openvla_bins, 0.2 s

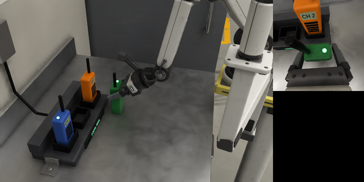R -76 -2 966, -82 33 47, 21 -59 78, 68. Camera 674, 0 -79 -61

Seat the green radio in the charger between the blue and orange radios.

128 129 129 128 128 128 254
